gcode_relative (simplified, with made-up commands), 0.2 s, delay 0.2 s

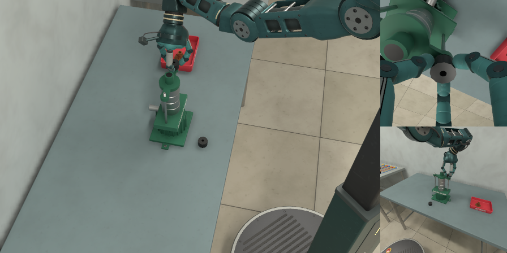R 563 183 256, 0 0 -100, 69 -73 0, 29, tips 0 -23 153, 19 11 152, -20 12 153. Base. Camera -369 773 1363, 50 -35 -79, -57 -82 0

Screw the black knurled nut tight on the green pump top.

G91 G1 X-0.2 Y-0.7 Z-0.7 A-0.2 B0.1 C-23.6 S10.6
M100 (thumb) 0.0 4.9 -2.8
M100 (index) -4.3 -2.2 -3.8
M100 (middle) 4.3 -3.2 -3.7
